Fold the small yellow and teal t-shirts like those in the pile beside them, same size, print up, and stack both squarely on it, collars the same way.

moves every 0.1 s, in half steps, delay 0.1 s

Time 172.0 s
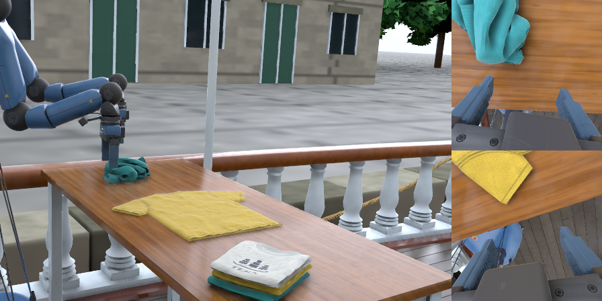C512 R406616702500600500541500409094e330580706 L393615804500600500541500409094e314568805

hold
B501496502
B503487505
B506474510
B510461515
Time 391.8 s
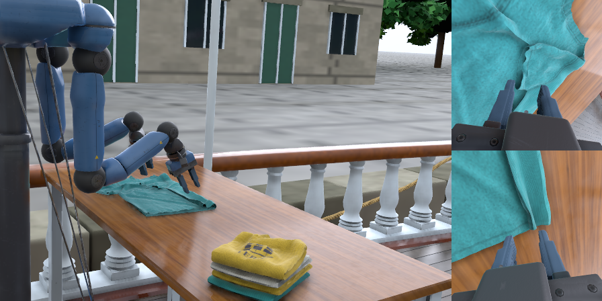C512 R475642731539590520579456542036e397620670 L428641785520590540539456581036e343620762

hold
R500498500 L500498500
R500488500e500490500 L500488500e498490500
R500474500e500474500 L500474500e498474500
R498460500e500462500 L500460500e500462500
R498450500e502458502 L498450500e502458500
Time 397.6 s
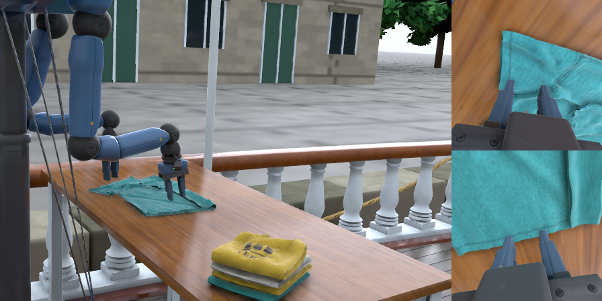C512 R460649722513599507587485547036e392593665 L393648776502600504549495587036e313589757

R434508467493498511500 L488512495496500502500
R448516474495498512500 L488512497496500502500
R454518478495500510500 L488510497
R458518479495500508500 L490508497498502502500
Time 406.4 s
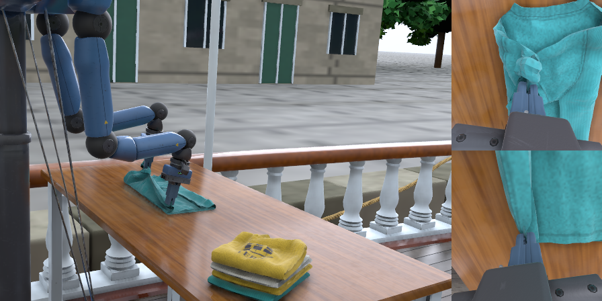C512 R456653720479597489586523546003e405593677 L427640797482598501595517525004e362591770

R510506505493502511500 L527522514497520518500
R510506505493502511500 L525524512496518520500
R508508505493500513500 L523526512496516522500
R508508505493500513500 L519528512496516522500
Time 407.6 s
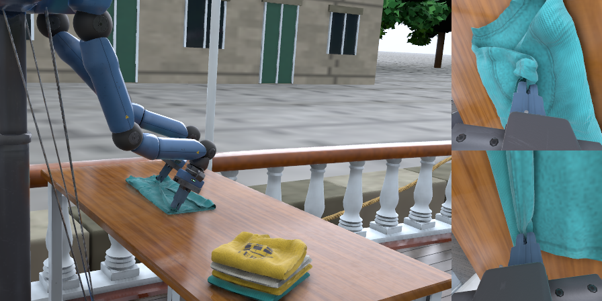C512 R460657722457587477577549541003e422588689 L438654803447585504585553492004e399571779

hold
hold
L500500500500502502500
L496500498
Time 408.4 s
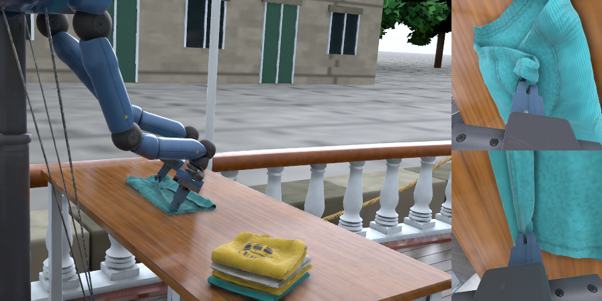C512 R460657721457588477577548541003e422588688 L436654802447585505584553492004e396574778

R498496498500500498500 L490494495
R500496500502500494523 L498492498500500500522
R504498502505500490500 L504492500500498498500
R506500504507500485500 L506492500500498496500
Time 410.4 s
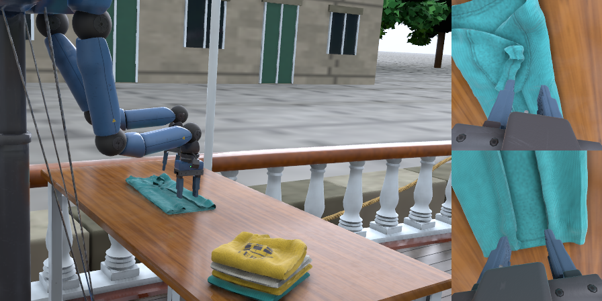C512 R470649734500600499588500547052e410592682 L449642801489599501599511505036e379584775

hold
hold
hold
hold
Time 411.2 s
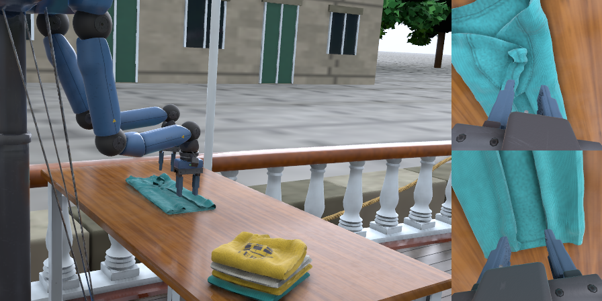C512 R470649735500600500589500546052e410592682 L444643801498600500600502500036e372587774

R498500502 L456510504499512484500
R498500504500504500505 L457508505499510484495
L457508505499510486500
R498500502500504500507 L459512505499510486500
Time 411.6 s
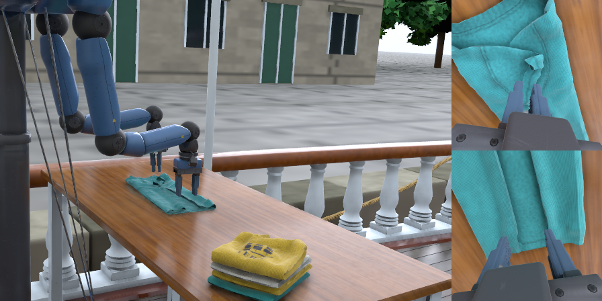C512 R470649735500600500590500543052e410592682 L434645803510599499599490492014e358592770

R498500504500504500500 L474520504499508490500
R498502504500504500500 L488530503
R500502504500506500500 L496534502
R500502504500506500504 L496534500
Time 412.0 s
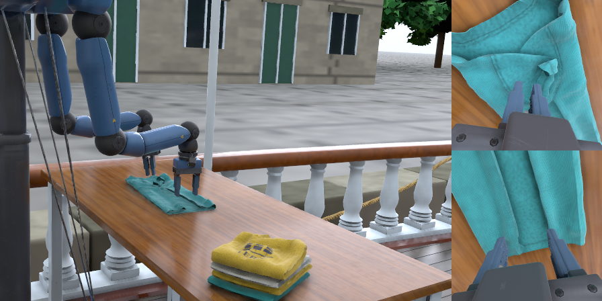C512 R469649736500600500592500540059e411592682 L429650803516599498598484487014e350593767

R500500504500506500500 L498530500
R498500504 L502526500
R496500504500504500500 L504522498
R498500504500506500504 L504518498
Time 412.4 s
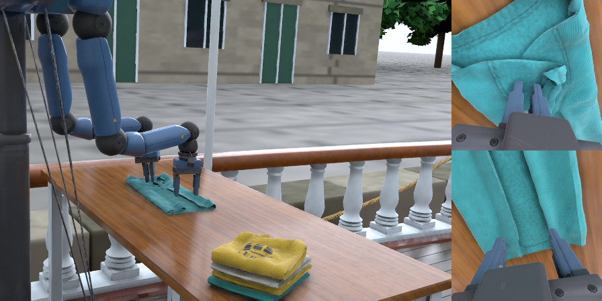C512 R469649737500600499593500537063e411592683 L429657803516599498598484487014e350593767

R498500504502506500500
R498502504502506500500 L502502498500500500509
R498502504500506500500
R498500504500506500505 L500500500500500500517
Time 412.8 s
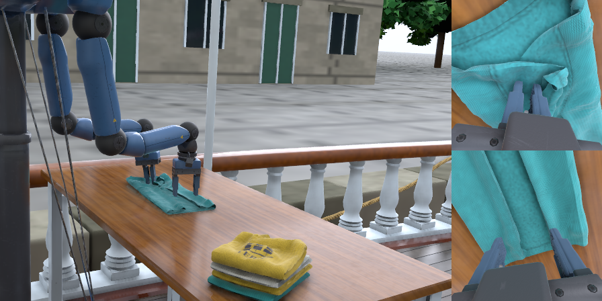C512 R469650738500600500595500532067e411592683 L430658803516599498598484487014e350593767

R498500504500506500500 L504500500
R498502504500506500500 L508498499500500500525
R498502504500506500500 L508498499
R498500504500506500504 L508500499500500500509
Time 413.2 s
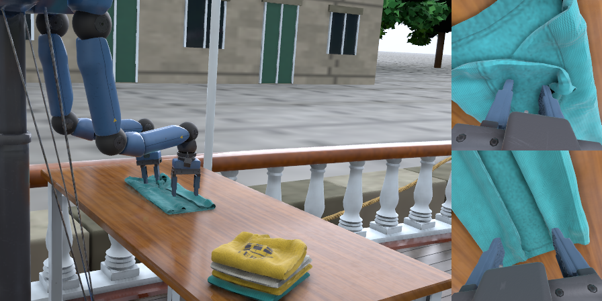C512 R468650739500600500596500528072e411592683 L431658803516599498598484487040e351593768

R498500504500506500500 L510500499500500502500
R498500504500506500503 L510500499500500504509
R498502506500506500500 L510500499502500504500
R498502506500504500500 L510500499502500504509
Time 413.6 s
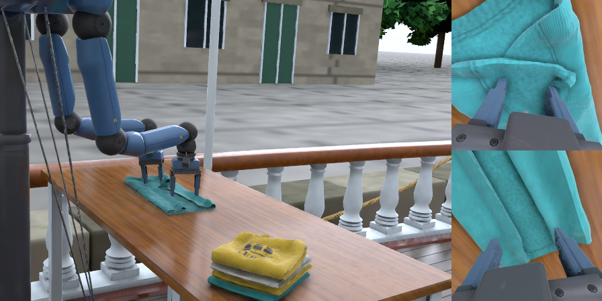C512 R468650739500600500597500523079e411592683 L433658803514599498598486487058e354592769

R498500504500504500500 L510500499500500504500
R500500504500506500504 L508500499500500504508
R500500504500506500500 L510500499502500504500
R498500504500506500500 L510500499500500504509
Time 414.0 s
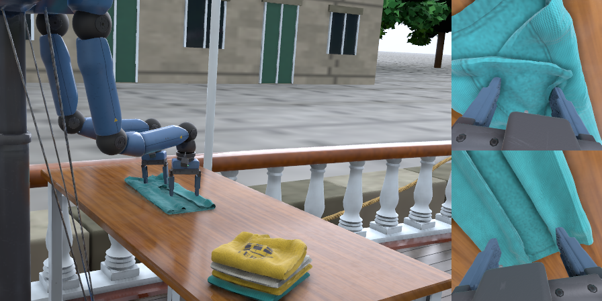C512 R467651740500600500598500519083e411592684 L435658802510599498599490487074e357592770

R498500504500506500500 L510500499500500502500
R498502504500506500504 L508500499500500502509
R498500504500504500500 L510500499
R498500504500504500500 L510500499500500502500
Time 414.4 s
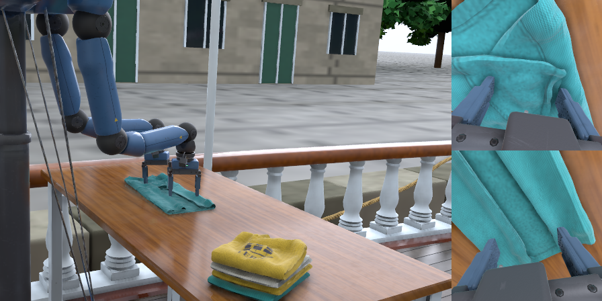C512 R467651741500600500599500515087e411591684 L438658802508600498599492487092e360591771

R498500504500504500500 L510500499
R498502504500504500503 L508500499
R500502504500506500500 L506500500
R500500502 L502496500502500500500
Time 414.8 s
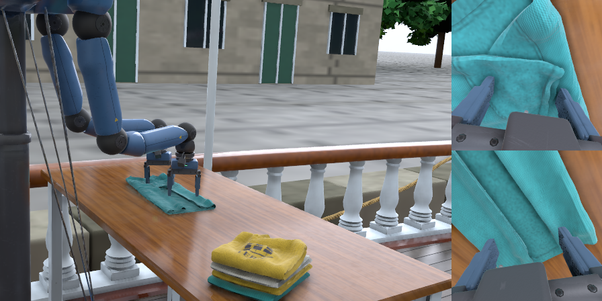C512 R466651742500600500599500512090e411591684 L439658802507600498599493487092e362591771

R498500502500504500500 L500484500502508502500
R498500502500504500503 L498470500502514506500
R498500502500504500500 L498462500502518506500
R498500502 L498462500502518506500
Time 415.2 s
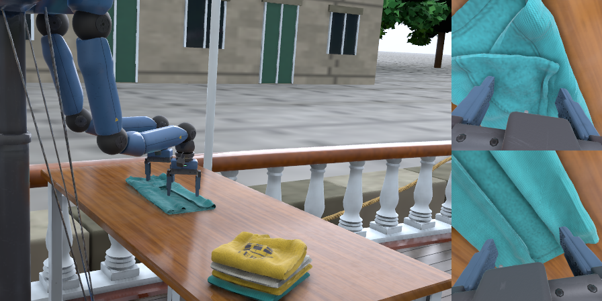C512 R466651743500600500600500508093e411591685 L439653802504600499598496480092e363590772

R498500502500502500500 L498462500502518506500
R500500502 L500464500500516506500
R500500502500502500500 L500478500500510504500
hold
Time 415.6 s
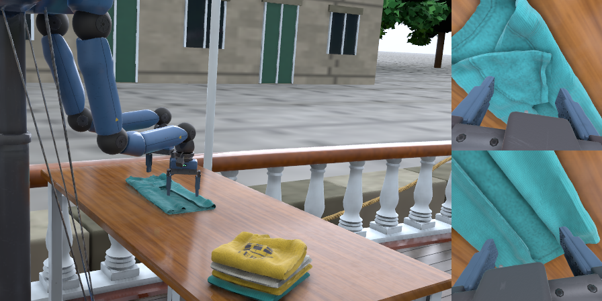C512 R466651743500600500600500507093e411591685 L439646802500600500595500468092e365590772

hold
R500502500 L496502504500516500500
L493502507500530498500
R500502500 L491502507500534498500
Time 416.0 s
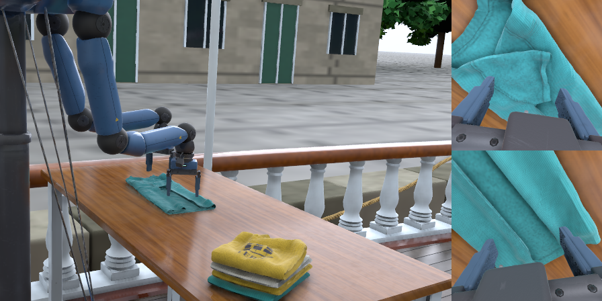C512 R466652743500600500600500506093e411591685 L439646803500600500591500460092e365590772

R500504500 L491500507500536500500
R500504500 L491500507500536500500
R500504500 L493502507500534500500
R500504500 L493504507500534500500
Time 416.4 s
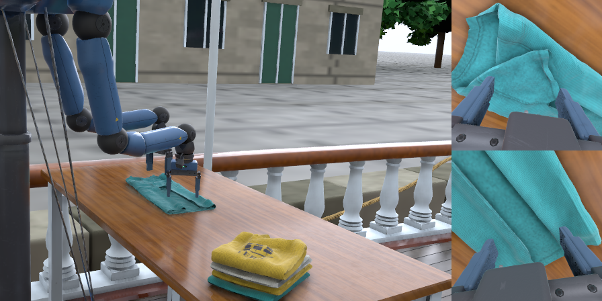C512 R466653743500600500600500506093e411591685 L437646804500600500577500436092e364590772

R500504500 L491502507500534500500
L489502507500534500500
R500502498 L491502507500534500500
R500504498 L491502507500536500500
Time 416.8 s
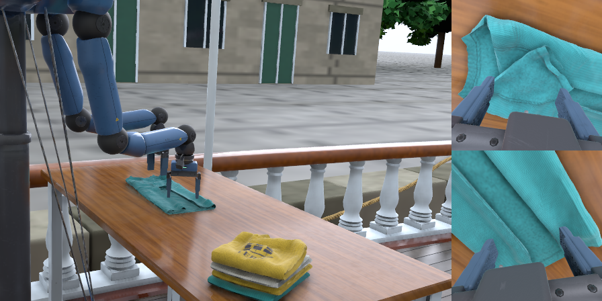C512 R466653743500600500600500506093e412591685 L435647806500600500558500418092e363590772

R498504500 L491502507500536500500
R500504500 L491502507502534500500
R500504500 L493502507502534500500
R500504500 L493502507500534500500
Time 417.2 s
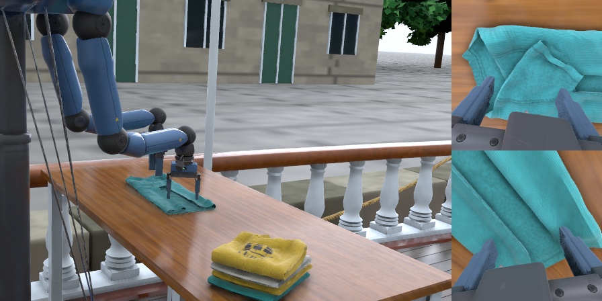C512 R466654743500600500600500506093e411591685 L433647808500600500534500406092e361591772

L491500509500534500500
R500502500 L491500507500534500500
R500504500 L491502507500534500500
R500504500 L491502507500534500500
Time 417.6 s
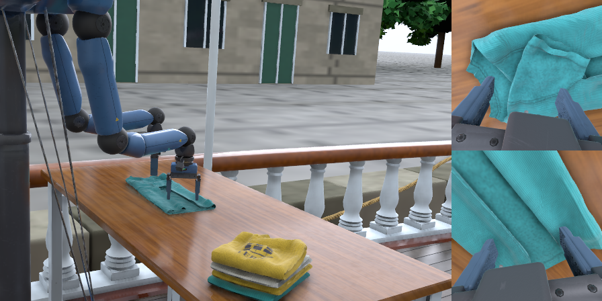C512 R466655743500600500600500506093e412591685 L432648809500600500508500400092e361591772

R500504500 L491502507500536500500
R500504500 L493502507500536500500
R500504500502500498500 L493502507500534500500
L496508504500534500500
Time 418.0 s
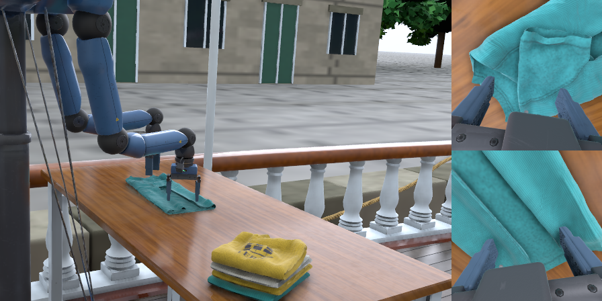C512 R466656743500600500600500506093e412591685 L430648811500600500480500402092e360591773

R498502500500500500500 L498514500500534500500
R500504500 L500518500502532500500
R500504500 L500518500502530500500
R500504500 L500520500500520500500
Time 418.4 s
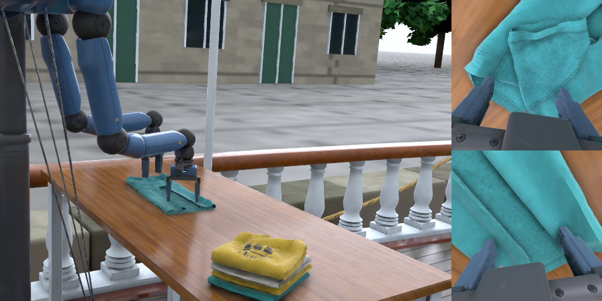C512 R466657743500600500600500506093e411591685 L430652811500600500456500410092e360591773

L498524500
R500504500 L498526500
L500524500
L500512500
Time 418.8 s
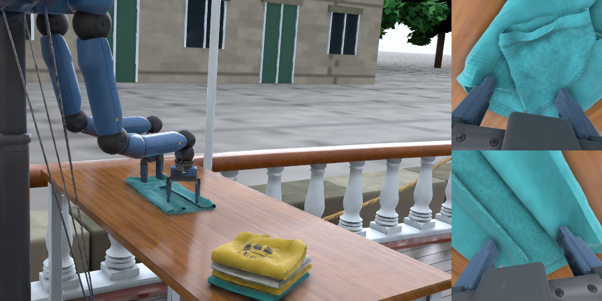C512 R466658743500600500600500506093e411591685 L429657811500600500451500413092e360591773

hold
L500500500
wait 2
R500502500 L500500500
L500502500
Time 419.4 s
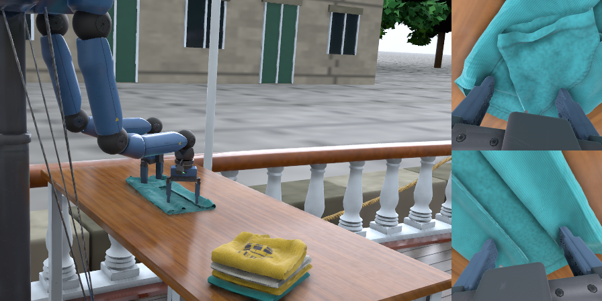C512 R466658743500600500600500506093e412591685 L429658812500600500451500413092e360591773

R500502500
L500502500
L500502500
R498502500 L500502500
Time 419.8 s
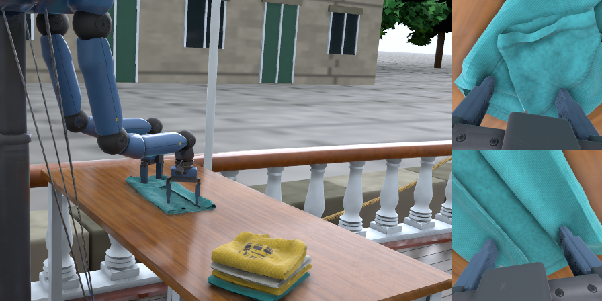C512 R466659743500600500600500506093e412591685 L429658812500600500451500413092e360591773

L500502500
L500502500
L500502500
R500502500 L500502500
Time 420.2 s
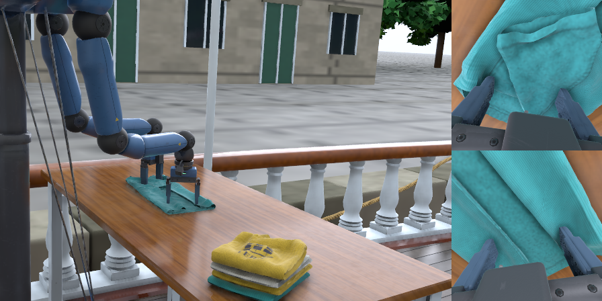C512 R466659743500600500600500506093e411591685 L430659812500600500451500413092e360591773

L500504500
R502502500500498500500 L498502498500498500500
R510502501500492500500 L489502491500492500500
R516502503500484502500 L479504482500484500500
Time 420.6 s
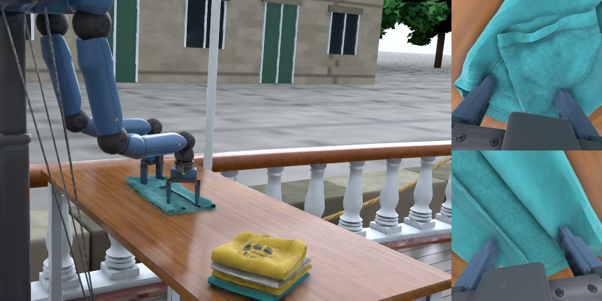C512 R466659743501600500600499508093e412591685 L429659811500600500452500412092e360591773

R520502506500480502500 L476502478500480500500
R520500506500480500500 L474502476500480500500
R517502507500480500500 L474504474500480500500
R519502510500480498500 L476504474500480500500
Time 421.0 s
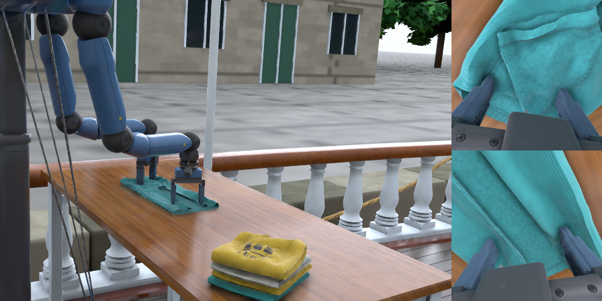C512 R470660744500600500597500522093e415590688 L424659807500600500465500406092e355592770

R519502510500480498500 L476504474500480500500
R517502511500480500500 L476504472500480500500
R517502511500482500500 L476504472500480502500
R515504511500482500500 L478504472500480502500
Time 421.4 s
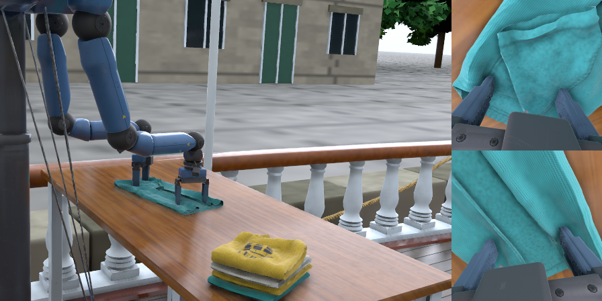C512 R474660747500600500593500537093e418589691 L419659801501600499480500402092e348593766

R515502513500480500500 L478504470502480500500
R515502513500480500500 L480502470502480500500
R513504515500480500500 L480504468500480500500
R513504515500482500500 L482504471500482500500
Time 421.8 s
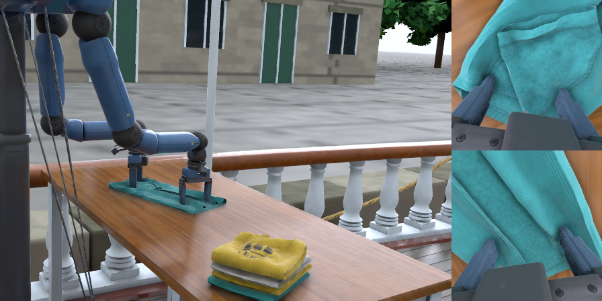C512 R478660750500600500586500550093e421587694 L415659795500600500495500400092e343593763

R507502509500488500500 L489504483500488502500
L494504494
L498504498
hold
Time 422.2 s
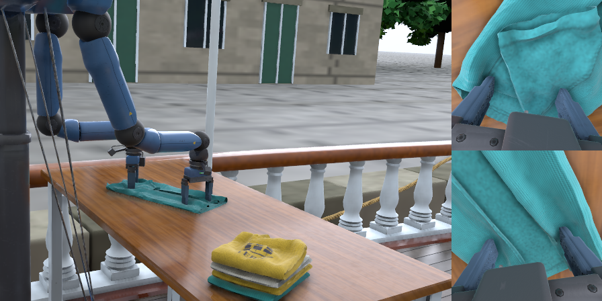C512 R479660751500600500582500557093e423586696 L413659792500600500503500400092e339593762

hold
hold
R502504502500498500500 L496504496502498500500
R505504508500492500500 L491504483502492500500
R509504515500484500500 L484506471502484500500
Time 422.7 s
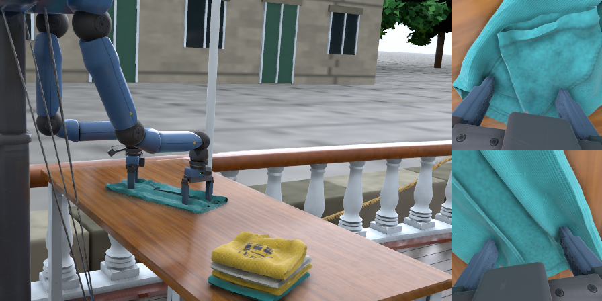C512 R479660752500600500582500558093e423586696 L412659791500600500504500400092e339593761

R509504517500480500500 L483506467502480500500
R509504519500480500500 L483504465500480502500
R509504519500480500500 L487504465500480502500
R507504519500480500500 L487506467502480500500
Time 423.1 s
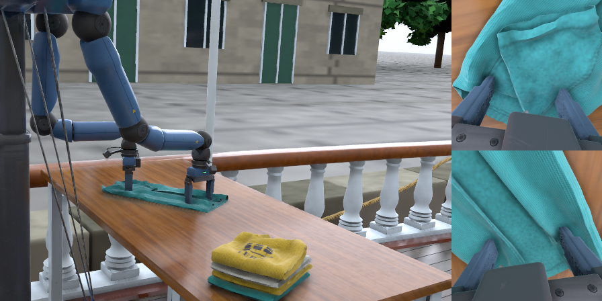C512 R481660755500600500572500569093e426584699 L409659784500600500519500402092e334593760

R505504518500480500500 L487506465502480500500
R505504518500480500500 L489506465500480502500
R504504520500480500500 L489506465500480502500
R502504520500480500500 L491504465500480500500
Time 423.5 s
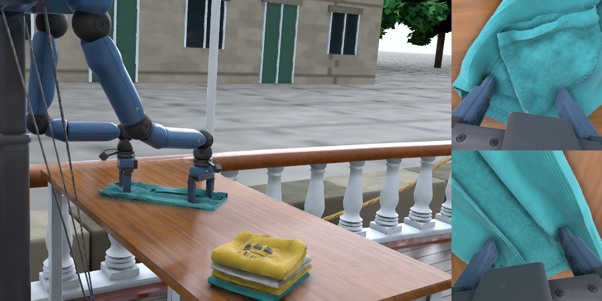C512 R482660759500600500561500579093e429582703 L407659776500600500534500406092e329593760

R500504520502480500500 L493504465500480500500
R500504520502480500500 L493506463502480502500
R498504520500480500500 L493504463502480502500
R498504520500480500500 L495504463500480502500
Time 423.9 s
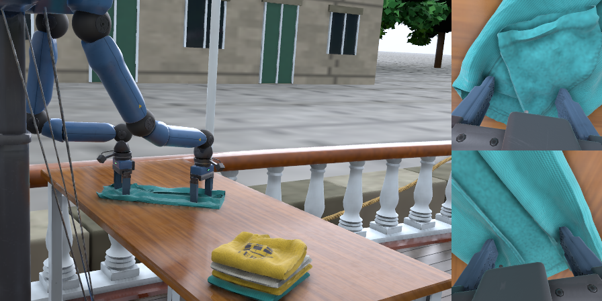C512 R483660763500600500548500588093e431579706 L405659769501600500547500412092e326592761

R496504520500478500500 L497504466500480502500
R496504522500478500500 L497504466500480500500
R494504522500480500500 L499506464500480500500
R492504519500480500500 L499504464500480502500
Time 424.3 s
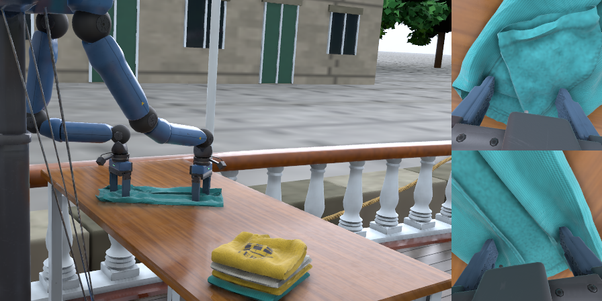C512 R482660768500600500534500594093e432577710 L405660761501600500561499420092e325592763

R492504519500480500500 L501504464500480502500
R490504519500480502500 L501504464502480502500
R490504519502480502500 L503504466500480502500
R488504519502480500500 L505504466500480502500
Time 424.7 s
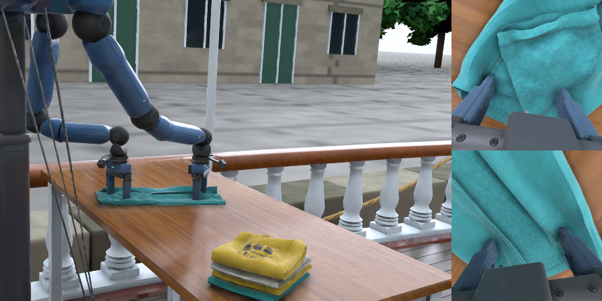C512 R481660772500600500519500598093e433575713 L405659753501600501572500431092e326592765

R486504519500480500500 L505504464500480502500
R486506519500480500500 L505504464500480502500
R486504519500480500500 L507504466500480500500
R484504519500480500500 L509504467500480500500
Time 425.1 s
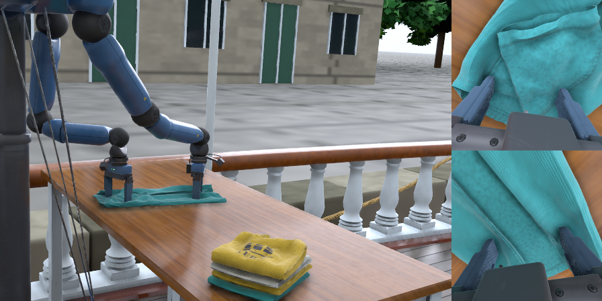C512 R478660776500600500504500600093e433573716 L406659746501600500582500443092e329592766

R483506517500480500500 L511504469500480502500
R485504513500482502500 L508504473500482502500
R489504507500490502500 L505504482500490502500
hold
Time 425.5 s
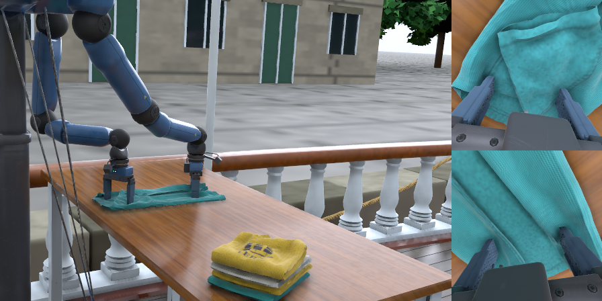C512 R476660779500600500490500600093e432571719 L408660740501600500589499454092e332593766

hold
hold
R496494500500502500500 L500492500500504502500
R496482498500506500500 L500480500500506502500
R496474498500506500500 L500474500500508502500
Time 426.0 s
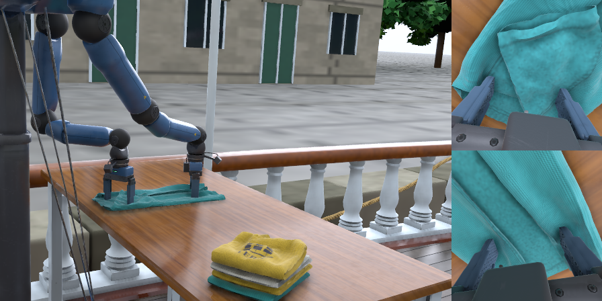C512 R475659779500600500490500600093e432572718 L408659739501600500589499454092e333593766

R496472498500506500500 L500472500500508502500
R494472498500506500500 L500472500500508502500
R492476495500508502500 L498474500500510502500
R483484485500512502500 L496484502502520500500
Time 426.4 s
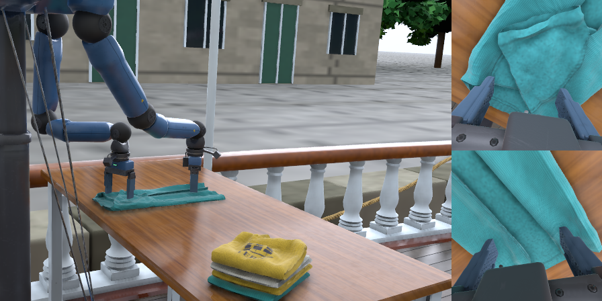C512 R474653779500600500495500600093e429575715 L408653740499600500586500449092e333593765

R472492472500516500495 L493492507502532500496
R465494465502520498500 L491496509500536500500
R465494463502520500492 L489498509500536500492
R465496463500520500500 L487498509502536500500
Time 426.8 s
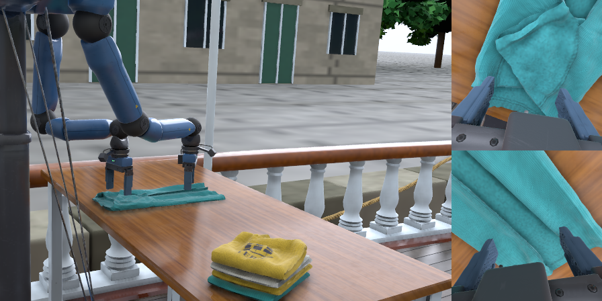C512 R469651774500600501507499600093e423581708 L407650741499600500573501432092e331593766

R467496465500520500494 L489496509502536500497
R467498465500518500500 L491496509500538500500
R466498467500518500497 L491498509500536500497
R467496465500518500500 L491498509500536500500
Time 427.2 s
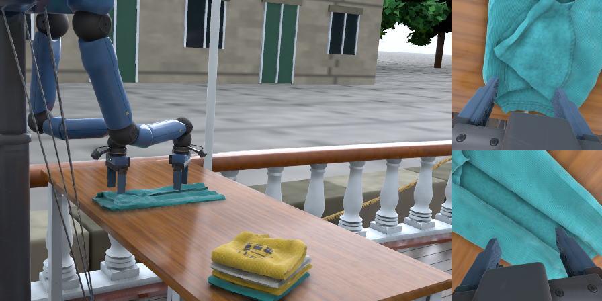C512 R461650766501600501521498598082e416587698 L405650743500600501551501414081e329592767

R467496465500520500496 L491496509502536500497
R465496465500520500500 L491496509502536500500
R465496465500518500497 L489498509500536500497
R467496465500518500500 L489498509500536500500
